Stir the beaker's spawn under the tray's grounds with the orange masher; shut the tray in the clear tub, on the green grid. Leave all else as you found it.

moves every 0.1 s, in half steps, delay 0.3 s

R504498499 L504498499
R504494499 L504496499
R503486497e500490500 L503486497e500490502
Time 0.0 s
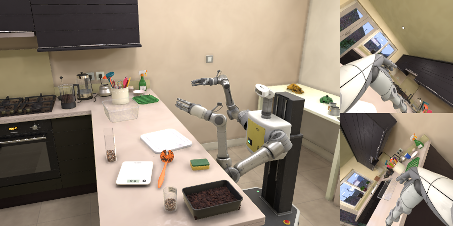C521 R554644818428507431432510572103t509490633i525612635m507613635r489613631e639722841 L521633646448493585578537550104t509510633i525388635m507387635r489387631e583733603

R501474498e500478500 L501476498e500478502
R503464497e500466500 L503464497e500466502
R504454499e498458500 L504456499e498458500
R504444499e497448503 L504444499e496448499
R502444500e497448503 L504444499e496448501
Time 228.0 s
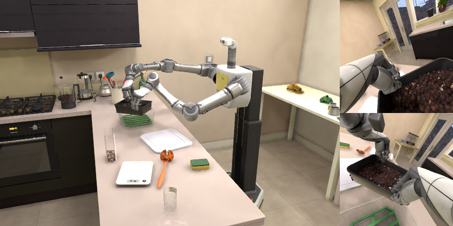C521 R426650723520597487459496409000t517542635i525555636m506556636r489557631e492605810 L437650679469595493544521587000t517458634i525443635m506445636r489446631e531656672

Rt503525490 Lt495482493
Rt503525490 Lt495482493
Rt503525490 Lt495482493
Rt503525490 Lt495482493
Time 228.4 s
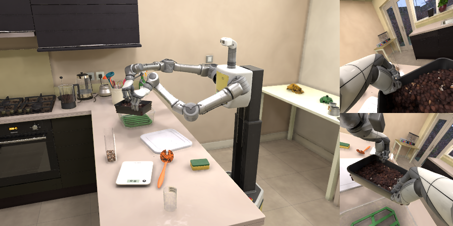C521 R426651722520597487459496409000t517542635i525555636m506556636r489557631e492605810 L437650678469595493543521588000t517458634i525443635m506445636r489446631e531656672

Rt503525490 Lt495482493
Rt503525490 Lt495482493
R506496509500504500500t503525490 L502496508500502500500t495482493m500506497
R509498522500508500500t503525490 L496498517500508500500t495482493
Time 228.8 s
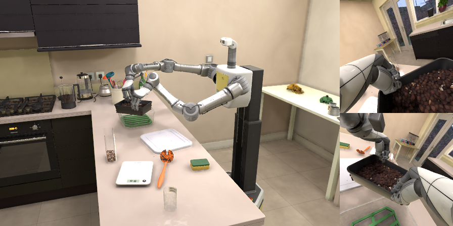C521 R426651722520597487459496409000t517542635i525555636m506556636r489557631e492605810 L437650678469595493544521588000t517458634i525443635m506445636r489446631e531656672

R515500548500518500500t503525490 L487500540500518500500t494482493
R521502571500528500500t503525490 L478502563500526500500t494482493m500505497
R525504589500534500500t503525490 L470504581500534502500t494482493
R528506594500538500500t503525490e527468607 L468504590499538502500t494482493
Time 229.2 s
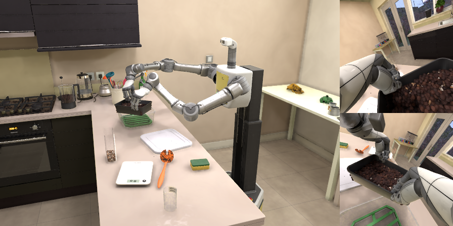C521 R427651725519597486456496410000t517542635i525556636m506556636r489557631e492605813 L436651680469595494547521586000t517458634i525443635m506445636r489446631e531656672

R530508594500538500500t503525490e531464595 L466506592500540502500t494482493
R529506590500538500500t503525490e535466586 L466506592500538500500t494482493e488482526
R528506586502540500500t503525490 L465506595500538502500t494482493e485468516
R528508584502540500500t503525490 L465506595500538502500t494482493e484468520
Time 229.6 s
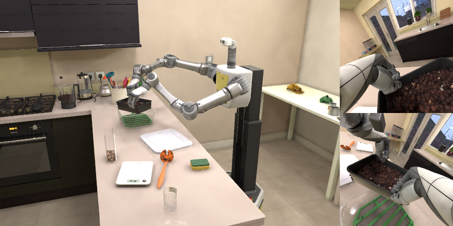C521 R431653743515597482435496424000t517542635i525555636m506556636r489557631e496599836 L429652697469595501566521572000t517458634i525443635m507445636r489446631e529656677

R527508580500540498500t503525490 L465506597502540501500t494482493e485474532
R527508578500538498500t503525490 L468508598502540501500t494482493e483478543
R521518561500530500500t503525490 L474516580500532502500t494482493
R515534538502520500500t503525490 L486534553500520502500t494482493
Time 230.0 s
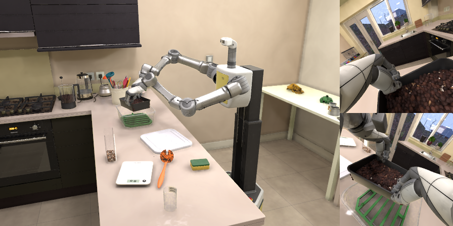C521 R436655760509597479417496444000t517542635i525556636m506556636r489557631e505592854 L421654717470595509583521552000t517458634i525443635m507445636r489445631e527651682

R508550517502510500500t503525490 L495550524502510501500t494482493
R504558501t503525490 L499560504t494482493
R503560497t503525490 L503560497t494482493
R503558497t503525490 L504556499t494482493
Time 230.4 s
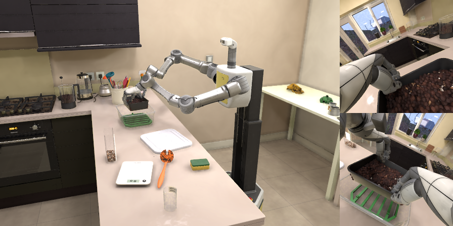C521 R439661772505597477408496461000t517542635i525556636m506556636r489557631e511594865 L416660732473595515592521534000t517458634i525443635m507445636r489445631e525649689

R504550501t503525490 L506550501t494482493
R506544499t503525490 L504542501t494482493
R505536497t503525490 L505536497t494482493
R503530497t503525490 L503530497t494482493
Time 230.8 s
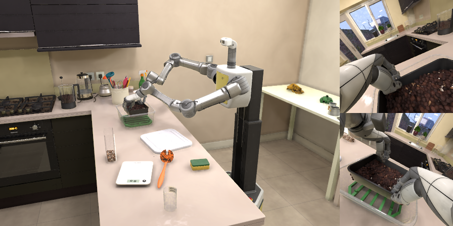C521 R439673772505597478408496462000t517542635i525556636m506556636r489557631e509602866 L416673732473595516592521534000t517458634i525443635m507445636r489446631e527656690

R501524498500502500500t503525490e491512490 L503524497t494482493i498509496
R504520499t503525490e491510488 L504520499t494482493
R504514499t503525490e494510493 L506514499t494482493
R504508499t503525490e494512493 L506508499t493482493
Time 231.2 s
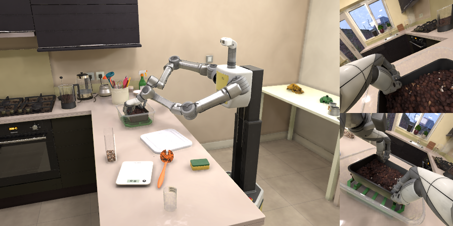C521 R439681772505597477408496462000t517542635i525556636m506556636r489557631e508608865 L416681732473595516592521534000t517458634i525443635m507445636r489445631e529661690

Rt503525490 L504502499t493482493
Rt503525490 Lt493482493
Rt503525490 Lt493482493
Rt503525490 Lt493482493
